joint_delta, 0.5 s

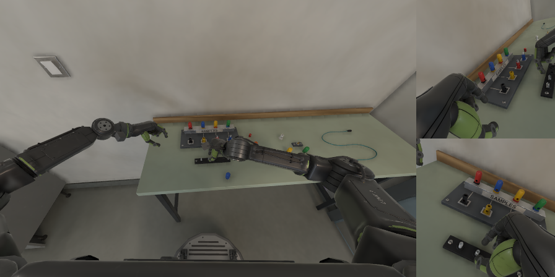R joints 57 32 -80 110 30 -64 83, 469 -6 40, -3 32 -95, 100 10 0, 9, tips 16 29 124, 15 64 126, 7 43 74, -10 40 66, -21 39 60. L joints 57 62 -71 91 121 -35 -32, 520 220 94, 0 -45 -89, -77 57 -29, 22, tips 15 -21 124, 15 -73 125, 6 -44 74, -10 -40 66, -21 -39 60. Torso joints 473. Base. Camera 102 2 579, 66 0 -75, 1 -100 0

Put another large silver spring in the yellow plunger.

R491491486484480515510501t500499500i500500500m500500500r500500500l500500500 L499500500500500500499500t500500500i500500500m500500500r500500499l500500500 B500500500
